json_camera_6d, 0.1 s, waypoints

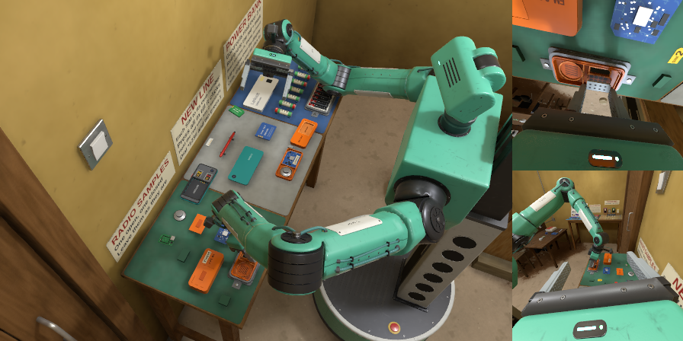R 22 -226 1252, -22 89 -40, -97 -24 1, 110. L -2 234 1298, 33 66 67, 39 -74 54, 43. Base. Camera 1240, 0 -57 -82
{"right": {"position": [0.022, -0.226, 1.252], "rotation": [0.088, -0.387, -0.918, -0.971, -0.238, 0.007], "gripper": 0.110}, "left": {"position": [-0.002, 0.234, 1.298], "rotation": [-0.857, -0.081, 0.508, 0.392, -0.743, 0.543], "gripper": 0.043}, "base": [0.000, 0.000, 0.000]}

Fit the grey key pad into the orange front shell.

{"right": {"position": [0.021, -0.227, 1.252], "rotation": [0.089, -0.388, -0.917, -0.971, -0.238, 0.006], "gripper": 0.110}, "left": {"position": [0.000, 0.237, 1.305], "rotation": [-0.857, -0.071, 0.511, 0.392, -0.733, 0.555], "gripper": 0.040}, "base": [0.000, 0.000, 0.000]}
